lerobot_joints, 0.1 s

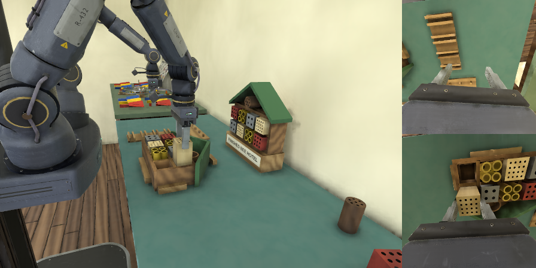R joints -12 35 4 110 -31 45 38, 422 -120 923, 0 0 -100, -1 100 0, 50. L joints 37 25 18 100 -33 53 -12, 425 393 938, 0 0 -100, 18 98 0, 80. Torso joints 542. Base. Camera 223 -758 1201, 36 87 -35, 93 -36 4
{"right_j1.pos": -11.6, "right_j2.pos": 35.1, "right_j3.pos": 3.8, "right_j4.pos": 109.8, "right_j5.pos": -31.1, "right_j6.pos": 45.1, "right_j7.pos": 38.3, "right_grip.pos": 45, "left_j1.pos": 37.2, "left_j2.pos": 25.5, "left_j3.pos": 18.1, "left_j4.pos": 100.2, "left_j5.pos": -33.4, "left_j6.pos": 52.9, "left_j7.pos": -11.6, "left_grip.pos": 73, "t1.pos": 541.6, "forward.pos": 0.0, "left.pos": 0.0, "turn_left.pos": 0.0}

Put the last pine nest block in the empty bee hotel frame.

{"right_j1.pos": -11.7, "right_j2.pos": 35.5, "right_j3.pos": 3.6, "right_j4.pos": 109.8, "right_j5.pos": -31.3, "right_j6.pos": 44.7, "right_j7.pos": 38.6, "right_grip.pos": 36, "left_j1.pos": 37.2, "left_j2.pos": 25.5, "left_j3.pos": 18.1, "left_j4.pos": 100.2, "left_j5.pos": -33.4, "left_j6.pos": 52.9, "left_j7.pos": -11.6, "left_grip.pos": 73, "t1.pos": 541.6, "forward.pos": 0.0, "left.pos": 0.0, "turn_left.pos": 0.0}
